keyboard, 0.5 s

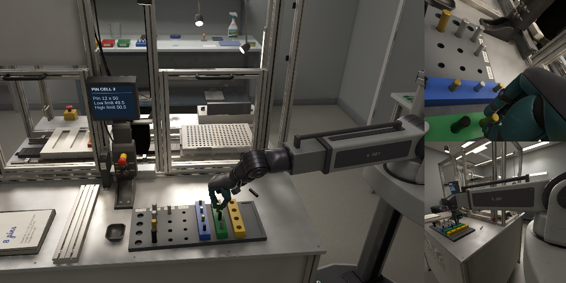R 38 756 913, 0 100 1, -85 0 53, 3, tips 15 37 122, 24 56 122, 6 55 123, -8 28 65, -17 31 57. Base. Camera 1718, 1 49 87, 100 -2 0

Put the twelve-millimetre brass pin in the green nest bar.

> d1 r4 z5 thumb -1 -7 2 index 1 5 1 middle 0 4 1
